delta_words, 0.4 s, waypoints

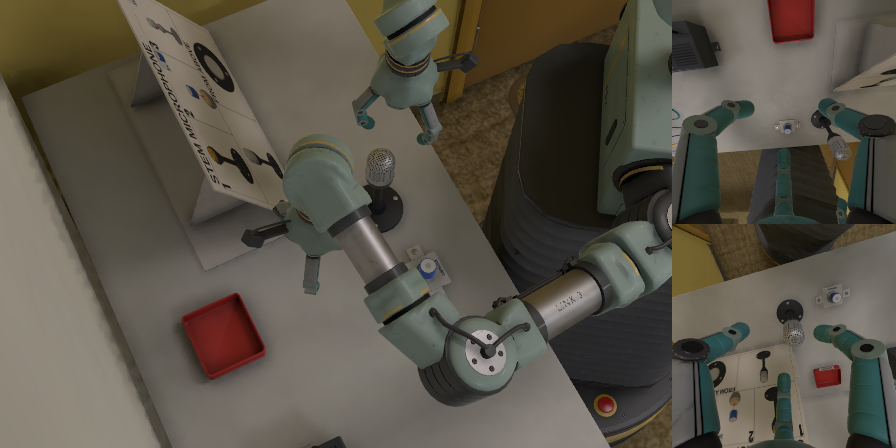R 110 1421 817, 1 100 0, -31 0 -95, 80, tips 0 -52 147, 40 23 147, -40 23 147. L -8 1413 597, 0 100 0, -77 0 64, 80, tips 0 52 147, 40 -23 147, -40 -23 147. Base. Camera 1687, 1 91 41, 100 -1 0

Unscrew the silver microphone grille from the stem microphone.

R left 24 down 22 near 24 cw 1 tipleft 1 close 16t500508500i499498500m503498500 L right 1 ccw 44 close 16t500492500i497501500m502501500 B500500500
